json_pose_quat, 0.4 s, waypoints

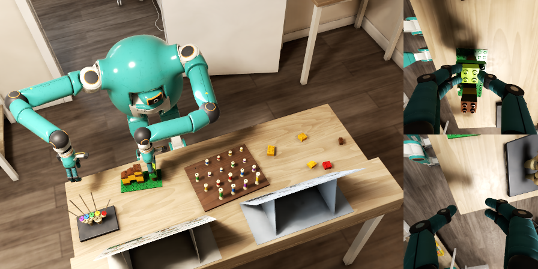R 431 -369 914, 1 -1 -100, 99 -15 1, 52, tips 0 -35 145, 12 34 146, -12 34 146. L 463 -53 869, -3 -1 -100, 99 -11 -3, 25, tips 0 20 144, 12 -22 146, -12 -22 146. Base. Camera 1485 24 2362, -60 10 -79, 24 97 -6
{"right": {"position": [0.431, -0.369, 0.914], "rotation": [0.004, 0.758, 0.652, 0.000], "gripper": 0.052, "thumb": [0.000, -0.035, 0.145], "index": [0.012, 0.034, 0.146], "middle": [-0.012, 0.034, 0.146]}, "left": {"position": [0.463, -0.053, 0.869], "rotation": [0.008, -0.745, -0.667, 0.013], "gripper": 0.025, "thumb": [0.000, 0.020, 0.144], "index": [0.012, -0.022, 0.146], "middle": [-0.012, -0.022, 0.146]}, "base": [0.000, 0.000, 0.000]}

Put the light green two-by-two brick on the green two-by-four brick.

{"right": {"thumb": [0.000, -0.036, 0.145]}, "left": {"position": [0.463, -0.053, 0.855], "gripper": 0.010, "thumb": [0.000, -0.008, 0.130], "index": [0.012, 0.002, 0.137], "middle": [-0.012, 0.002, 0.136]}}
